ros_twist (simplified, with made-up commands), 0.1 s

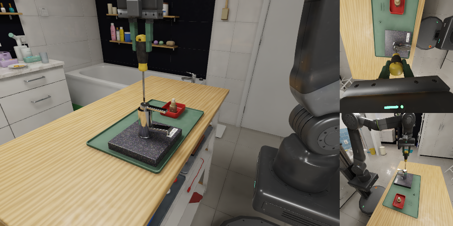R 560 103 337, 0 0 -100, -99 -16 0, 31. Base. Camera 240 570 419, 38 -80 -47, -89 -45 3

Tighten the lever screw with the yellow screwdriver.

twist: {linear: {x: -0.001, y: 0.006, z: -0.011}, angular: {x: 0.02, y: 0.04, z: 1.86}}
gripper: {position: 0.022}
cmd_vel: {linear: {x: 0.000, y: 0.000}, angular: {z: 0.00}}
